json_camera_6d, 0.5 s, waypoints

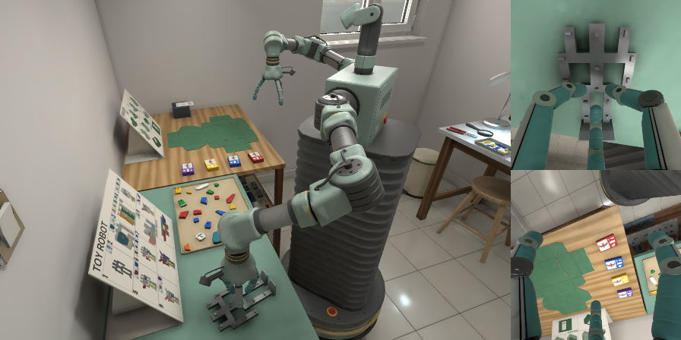R 79 -343 1357, 2 85 53, -55 45 -70, 142, tips 0 -82 147, 71 41 147, -71 41 147. L -41 334 783, 2 85 53, -88 -24 40, 30, tips 0 23 147, 20 -11 147, -20 -11 147. Base. Camera 748, -1 -84 -54
{"right": {"position": [0.079, -0.343, 1.357], "rotation": [0.834, 0.284, -0.474, -0.552, 0.452, -0.700], "gripper": 0.142, "thumb": [0.000, -0.082, 0.147], "index": [0.071, 0.041, 0.147], "middle": [-0.071, 0.041, 0.147]}, "left": {"position": [-0.041, 0.334, 0.783], "rotation": [-0.468, 0.478, -0.744, -0.884, -0.237, 0.404], "gripper": 0.030, "thumb": [0.000, 0.023, 0.147], "index": [0.020, -0.011, 0.147], "middle": [-0.020, -0.011, 0.147]}, "base": [0.000, 0.000, 0.000]}

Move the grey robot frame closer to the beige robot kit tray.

{"right": {"position": [0.079, -0.343, 1.357], "rotation": [0.833, 0.284, -0.474, -0.552, 0.452, -0.700], "gripper": 0.142, "thumb": [0.000, -0.082, 0.147], "index": [0.071, 0.041, 0.147], "middle": [-0.071, 0.041, 0.147]}, "left": {"position": [-0.042, 0.361, 0.801], "rotation": [-0.468, 0.478, -0.744, -0.884, -0.237, 0.404], "gripper": 0.030, "thumb": [0.000, 0.023, 0.147], "index": [0.020, -0.012, 0.147], "middle": [-0.020, -0.011, 0.147]}, "base": [0.000, 0.000, 0.000]}
